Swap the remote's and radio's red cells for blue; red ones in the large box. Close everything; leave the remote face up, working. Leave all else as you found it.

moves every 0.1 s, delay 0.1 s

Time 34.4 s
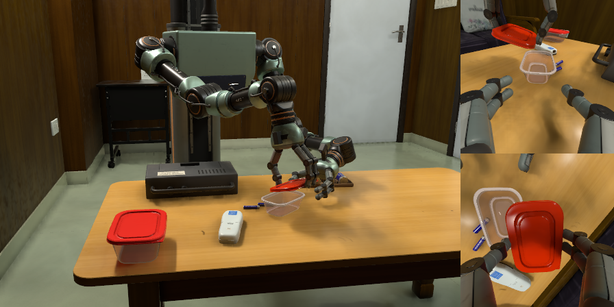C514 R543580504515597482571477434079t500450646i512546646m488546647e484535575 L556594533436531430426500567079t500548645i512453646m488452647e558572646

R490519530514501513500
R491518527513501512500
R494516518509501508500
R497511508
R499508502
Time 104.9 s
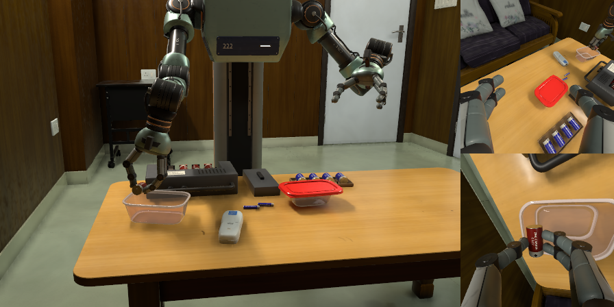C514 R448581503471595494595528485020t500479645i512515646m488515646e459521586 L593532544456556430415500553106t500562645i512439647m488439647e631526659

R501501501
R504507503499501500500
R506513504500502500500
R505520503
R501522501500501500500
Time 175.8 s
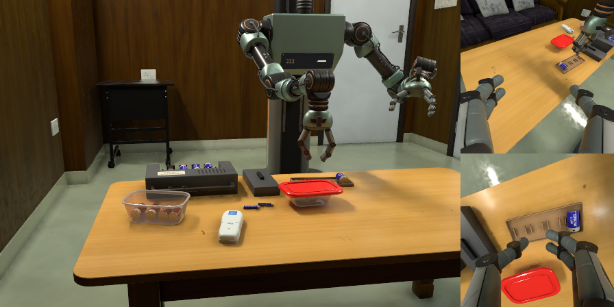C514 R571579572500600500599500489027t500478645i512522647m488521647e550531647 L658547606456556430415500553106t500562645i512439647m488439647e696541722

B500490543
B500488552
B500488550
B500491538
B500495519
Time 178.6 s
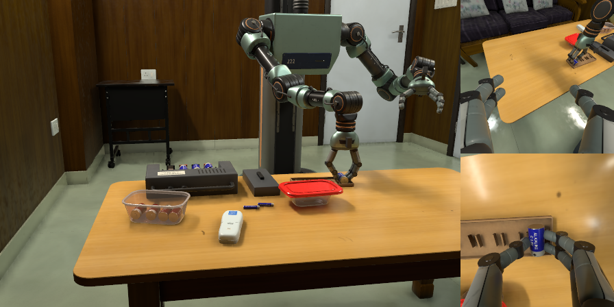C514 R593596572500600500600500507019t500482645i512518646m488517646e558532643 L673547620469556423407500538106t500562645i512439647m488439647e690541740

Rt500525488
hold
R499497501
R499490500
R497481499
R484476494500499500500
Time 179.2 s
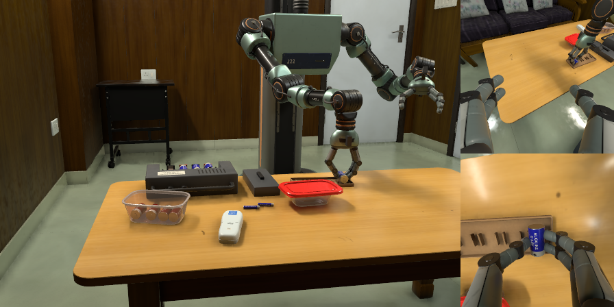C514 R593593572500600500600500507019t500482645i512518646m488517646e558532643 L673547620469556423407500538106t500562645i512439647m488439647e690541740

R468474488500497500500
R455476482500496499500
R451476480501496499500
R449477480501496499500
R448476479500495499500
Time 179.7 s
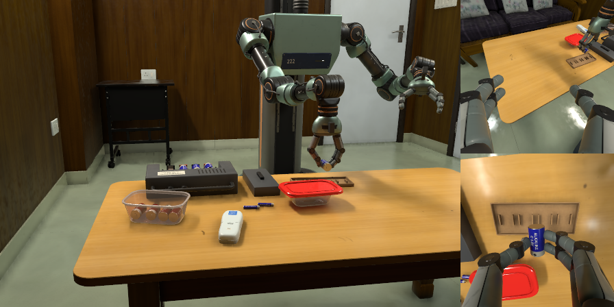C514 R572580563501600500599499513019t500482645i512518646m488517646e545533638 L672547620469556423407500538106t500562645i512439647m488439647e690541740

R449479481500495499500
R448481481500496499500
R445484484501496499500
R444489487500495500500
R442493490500495500500
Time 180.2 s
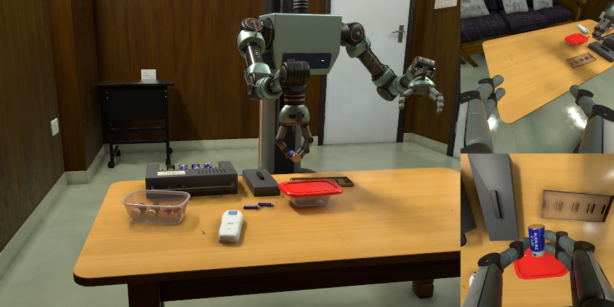C514 R545572555503600501598497521019t500482645i512518646m488517646e528529631 L672547620469556423407500538106t500562645i512439647m488439647e690541740

R442496492500495499500
R441498493500495499500
R441499493500495499500
R442499493500495499500
R444498494500496499500
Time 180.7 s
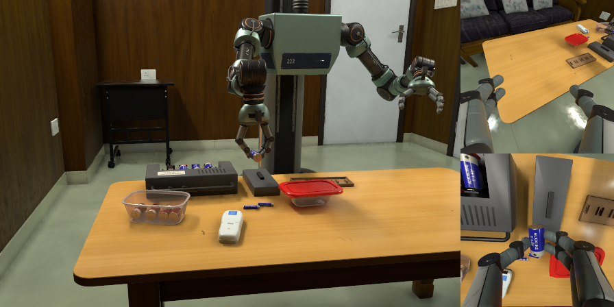C514 R516572551505600502595495530019t500482645i512518646m488517646e511524628 L672547620469556423407500538106t500562645i512439647m488439647e690541740

R463499497
hold
R500498500
hold
hold
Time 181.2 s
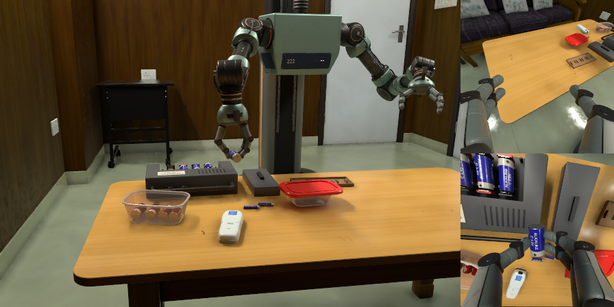C514 R506571549505600502595495531019t500482645i512518646m488517646e506521627 L672547620469556423407500538106t500562645i512439647m488439647e690541740

R500499501500499500500 B500499499
B497491489
R500499501 B492478472
B486466455
B483460448
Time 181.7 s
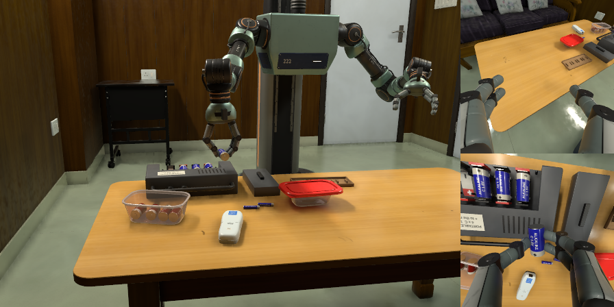C514 R487571555505600502596495526019t500482645i512518646m488517646e492521633 L657547614463556426410500544106t500562645i512439647m488439647e683541732

B484461450
B489472464
hold
hold
hold
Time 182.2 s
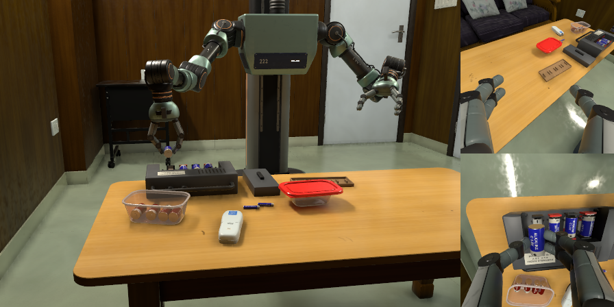C514 R456572566506600501599494516019t500482645i512517646m488517646e470521643 L632547607456556430415500553106t500562645i512439647m488439647e670541722

hold
hold
hold
hold
R501501501
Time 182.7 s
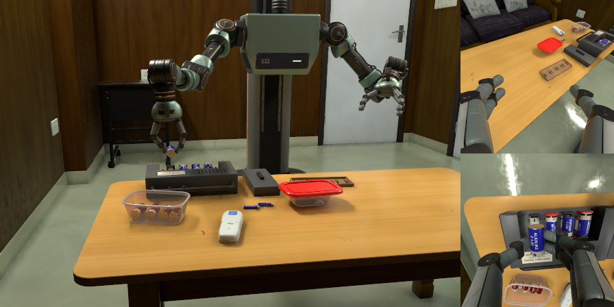C514 R457572566505600501599495516019t500482645i512517646m488517646e470521643 L632547607456556430415500553106t500562645i512439647m488439647e670541722

R501513501
R502524501
R502520502
R501507501
hold
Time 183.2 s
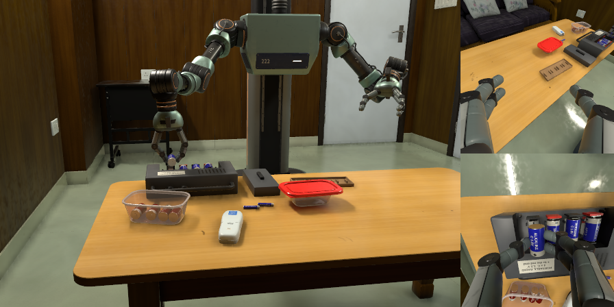C514 R458579566505600501599494516019t500482645i512517646m488517646e471522643 L632547607456556430415500553106t500562645i512439647m488439647e670541722

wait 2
R499500501
R498502501
R497504500501499501500
R498504500
R500504500
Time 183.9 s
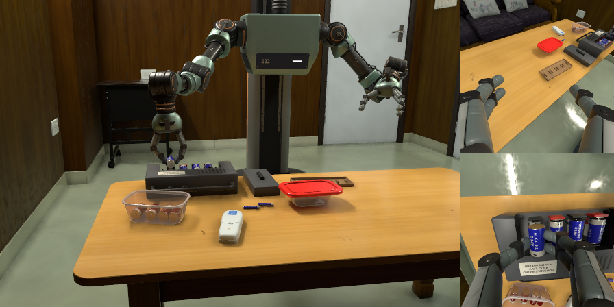C514 R457581566505600502598495517019t500482645i512517646m488517646e472521642 L632547607456556430415500553106t500562645i512439647m488439647e670541722

R499504501
R499504501
R500504501
R500505501
R500505501
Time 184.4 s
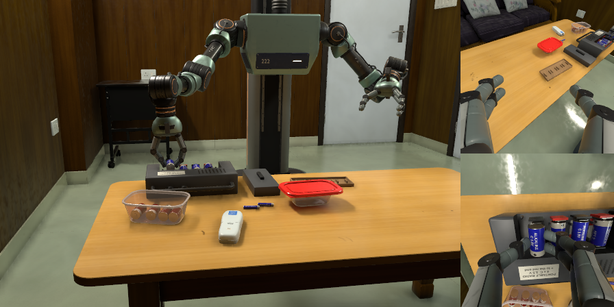C514 R456584566504600502599495517019t500482645i512517646m488517646e472521642 L632547607456556430415500553106t500562645i512439647m488439647e670541722

R500505501
R500505501
R500504501
R500504502
R500504501
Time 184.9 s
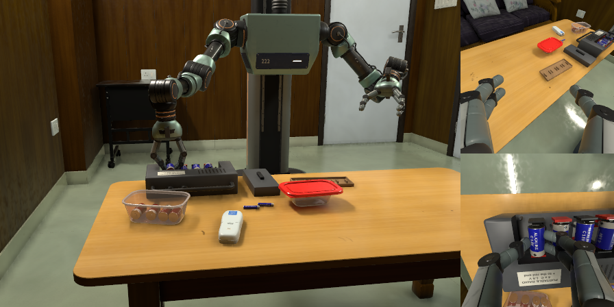C514 R456586566504600502599495517019t500482645i512518646m488517646e473521642 L632547607456556430415500553106t500562645i512439647m488439647e670541722

R500505501
R500499501
R500499501
hold
hold
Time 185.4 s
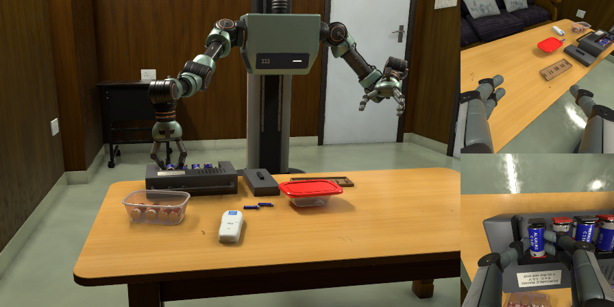C514 R456587566505600502598495517019t500482645i512517646m488517646e472521642 L632547607456556430415500553106t500562645i512439647m488439647e670541722

hold
hold
Rt500523489i500481492
R500499501t500511496i500491497m500490497
R500498501t500499500i500500501m500500501
Rt500498500i500502500m500502500
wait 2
R500498501
R500494501t500501500
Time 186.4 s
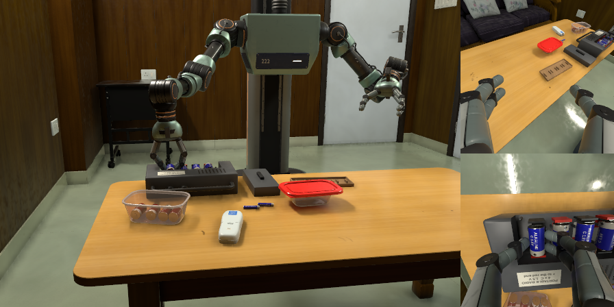C514 R456586566504600502599495517023t500479645i512520646m488520646e472521642 L632547607456556430415500553106t500562645i512439647m488439647e670541722

R502489501
R510485503499501502500
R518485506498501504500t500499500m500501500
R516495506i500501500
R507504503499500502500
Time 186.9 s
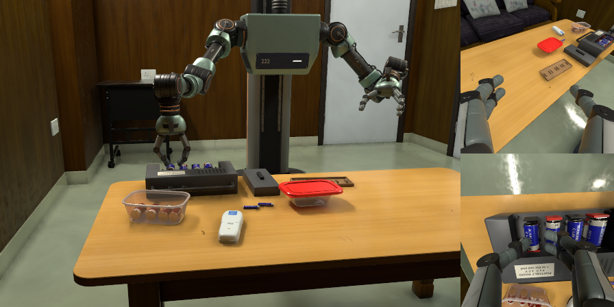C514 R461581567501600500599499516023t500480645i512520646m488520646e473527646 L632547607456556430415500553106t500562645i512439647m488439647e670541722

R501509501
R500509501
R500508501
R499510501t500499501i500501501m500501501
hold
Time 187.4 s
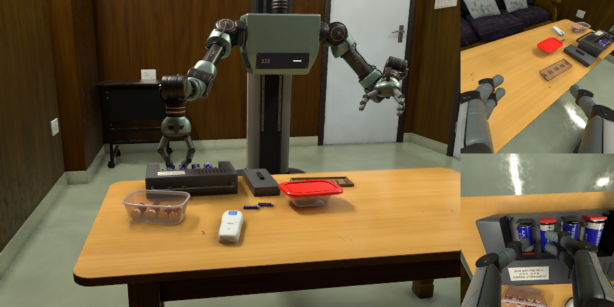C514 R462584567500600499599500516024t500479645i512520646m488520646e474528646 L633547608456556430415500553106t500562645i512439647m488439647e670541722

R499508501
R500498501
R503488501m500501501
R518487504i500501501
R536490507
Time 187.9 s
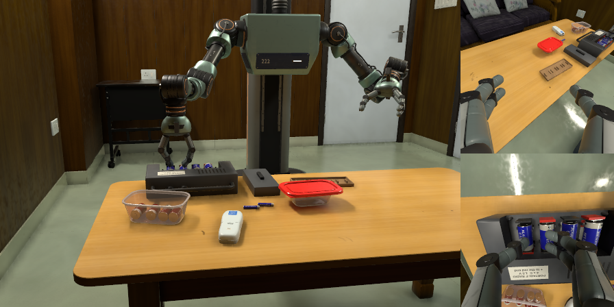C514 R463581567500600500599500516026t500478646i512521647m488521647e474529646 L632547607456556430415500553106t500562645i512439647m488439647e670541722

R547497509
R546499508i500499500
R529505506
R511509503
R500510501
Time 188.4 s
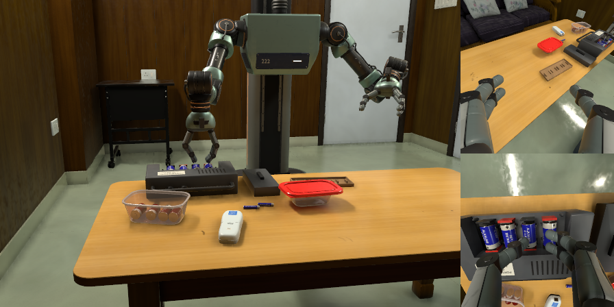C514 R481581571500600500599500516026t500478646i512521647m488521647e483535649 L633547607456556430415500553106t500562645i512439647m488439647e670541722

R499509500
R500509501
R500510501i500501500
R500510501t500501499i500502500
R500508501i500503501
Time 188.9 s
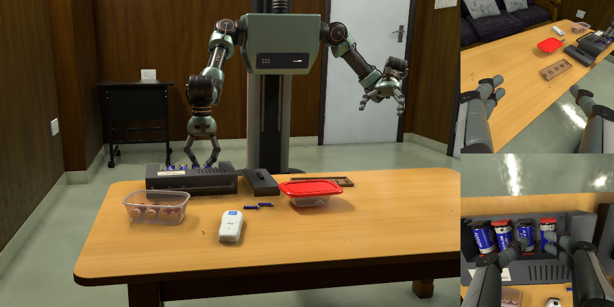C514 R481584570500600499599500516024t500477646i512518646m488519646e483535649 L633547608456556430415500553106t500562645i512439647m488439647e670541722

R499498501
R498487501t500502500i500504502
R492481499m500503501
R486479498500500500500i500501500m500501500
R482483498t500499500i500499499m500500499
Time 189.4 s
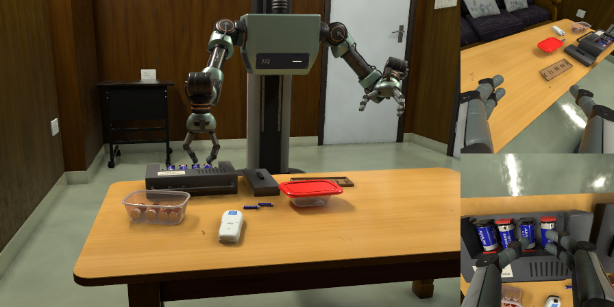C514 R479579570500600500599500516025t500479645i512522647m488521647e481534648 L632547607456556430415500553106t500562645i512439647m488439647e670541722

R483486498t500499500m500499500
R488491499i500499500
hold
hold
hold
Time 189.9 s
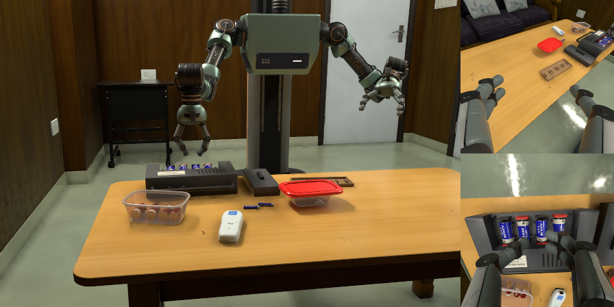C514 R474575569500600500599500516025t500478645i512520647m488521647e478531647 L632547607456556430415500553106t500562645i512439647m488439647e670541722

R509499502500516500500i500501500
R519499504500532500500
R524499505500540500500m500501500
R524499506500540500500
R523499505500540500500
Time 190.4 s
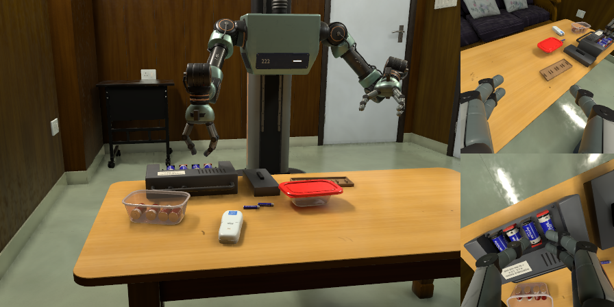C514 R482574571500600500594500467026t500478645i512521647m488521647e483534648 L632547607456556430415500553106t500562645i512439647m488439647e670541722

R524500505500540500500
R524499504500540500500
R523500504500541500500
R523500503500541500500
R523501502500540500500
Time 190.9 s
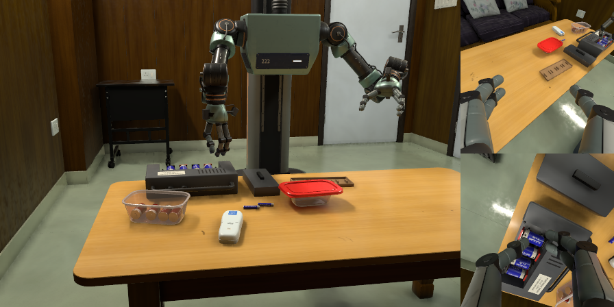C514 R494575572500600500550500413026t500478645i512521647m488521647e490537649 L632547607456556430415500553106t500562645i512439647m488439647e670541722

R524502501500541500500
R524502500500541499500
R523503499500540499500
R522503498500540500500
R524504497500541500500
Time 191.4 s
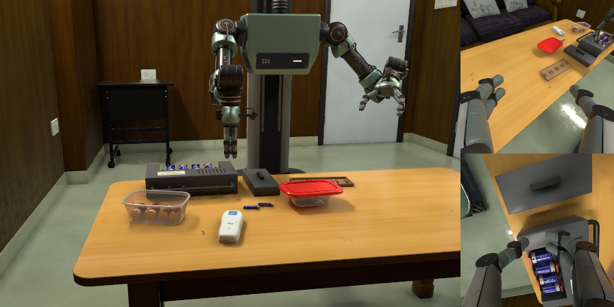C514 R506577572500600500481500402026t500478645i512521647m488521647e499537649 L632547607456556430415500553106t500562645i512439647m488439647e670541722

R523504496500541500500
R523505495500541500500
R523506494500541500500
R523505494500541500500
R522505494500540500500
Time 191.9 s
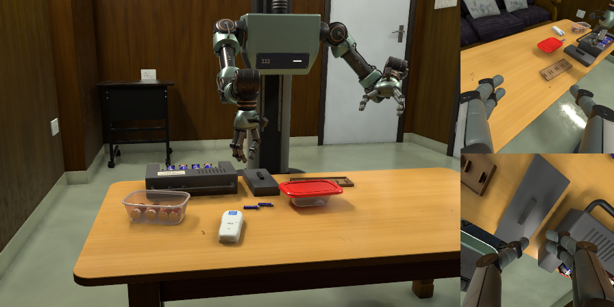C514 R518580569500600501421501439026t500478645i512521647m488521647e507534646 L632547607456556430415500553106t500562645i512439647m488439647e670541722

R523505494499541500500
R521505494499538500500
R514503497500524500500
R505500499500510500500
hold
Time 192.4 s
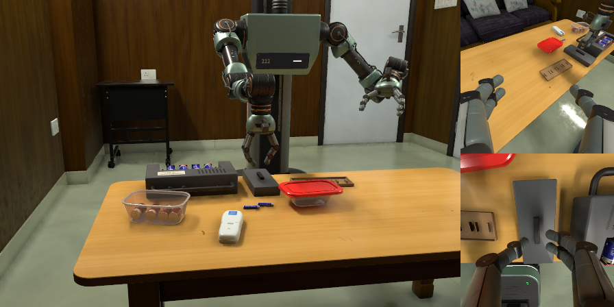C514 R527582567500600501401500485026t500478645i512521647m488521647e512530644 L633547607456556430415500553106t500562645i512439647m488439647e670541722

hold
hold
hold
R498500501
hold
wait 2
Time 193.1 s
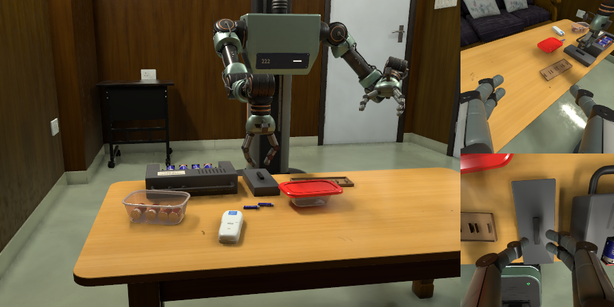C514 R527582566500600500401500485026t500478645i512521647m488521647e512530644 L632547607456556430415500553106t500562645i512439647m488439647e670541722

R499511499
R499522498
R499523499
R500515500
R500507500
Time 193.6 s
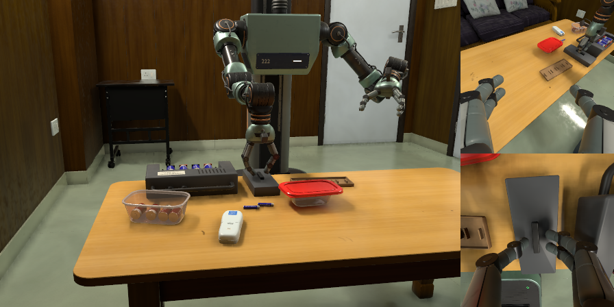C514 R526590566500600501401500485026t500478645i512521647m488521647e512529644 L632547607456556430415500553106t500562645i512439647m488439647e670541722

hold
hold
hold
Rt500504500i500495500m500495500
Rt500505500m500494500
Ri500495500
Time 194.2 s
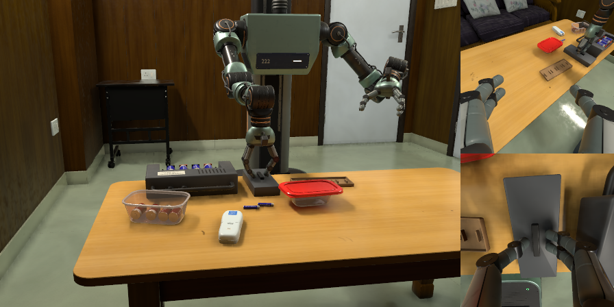C514 R527591566500600500401500485020t500481645i512518647m488518647e512529644 L632547607456556430415500553106t500562645i512439647m488439647e670541722

Rt500505500i500494500m500494500
Rt500505500i500494500m500494500
Rt500505500i500494500m500494500
Rt500505500i500494500m500494500
Rt500503499i500497499m500496499
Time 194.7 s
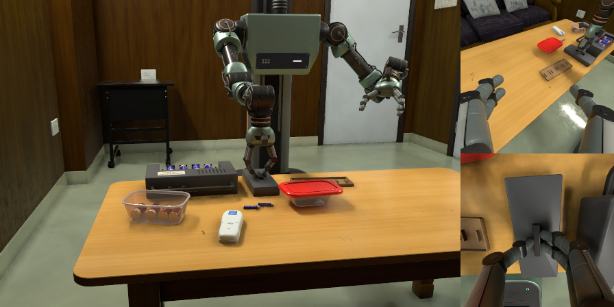C514 R526591566500600500401500485009t500486646i512512648m488512648e512529644 L632547607456556430415500553106t500562645i512439647m488439647e670541722

Rt500511495i500491496m500491496
Rt500519490i500486492m500485492
Rt500521489i500484492m500483492
Rt500521489i500484493m500483492
hold
Rt500520490
hold
R499497501
R499487501
R498474501500499500500
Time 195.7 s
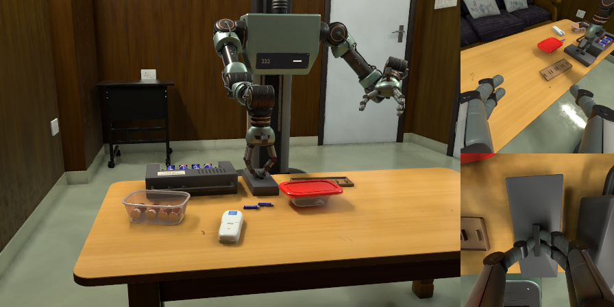C514 R526589566500600500401500485006t500488645i512511646m488511647e512530644 L632547607456556430415500553106t500562645i512439647m488439647e670541722

R497458501500498500500
R493449501500496500500
R485453501500490500500
R476465502500482501500
R465479503500472501500
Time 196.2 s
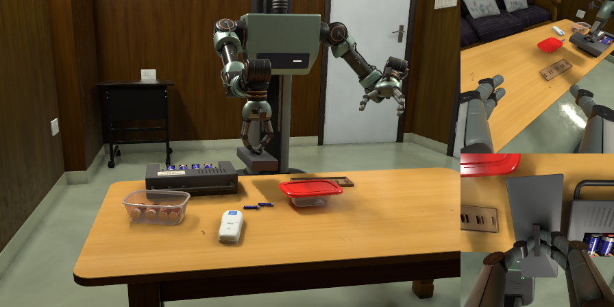C514 R521569566500600500404500471006t500488645i512511646m488511647e509528643 L633547607456556430415500553106t500562645i512439647m488439647e670541722

R456489503501463501500
R452497504501460501500
R449498503501458502500
R450500504501459502500
R449499504501458502500
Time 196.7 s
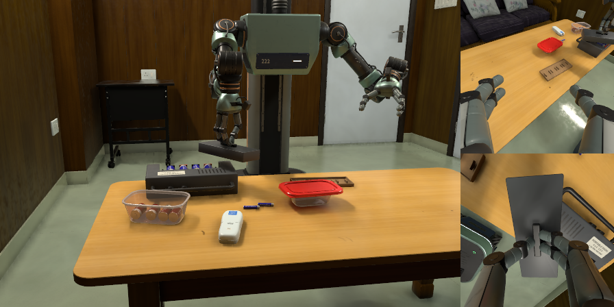C514 R497566567497600500445498417006t500488645i512511646m488511647e494531643 L632547607456556430415500553106t500562645i512439647m488439647e670541722

R450500504501459501500
R449500503501459502500
R454508503502462502500
R462514503502468501500
R477512502501481501500
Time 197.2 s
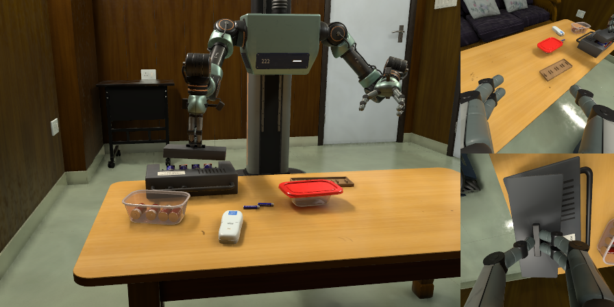C514 R474569569495600500508501400006t500488645i512511646m488511647e479530646 L632547607456556430415500553106t500562645i512439647m488439647e670541722

R490504501500492501500
hold
hold
hold
hold
R501502501
